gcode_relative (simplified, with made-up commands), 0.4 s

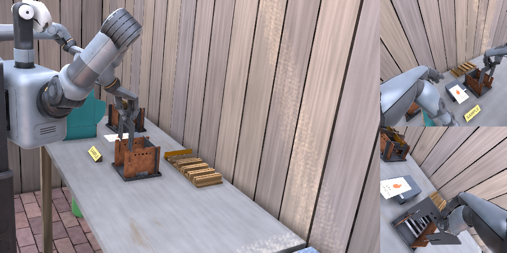R 366 -166 237, 0 -18 -98, 99 -14 3, 0, tips 17 42 123, 24 56 125, 6 53 123, -13 50 121. L 418 165 331, -21 -41 -89, -86 51 -4, 96, tips 17 13 122, 29 -106 123, 6 -107 125, -18 -107 121. Camera -645 -1295 751, 74 59 -33, 65 -75 10

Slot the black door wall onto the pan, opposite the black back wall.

T1 G91 G1 X2.8 Y6.9 Z-5.1 A-1.4 B0.5 C0.0 S0.0
T2 G91 G1 X0.0 Y-0.1 Z0.0
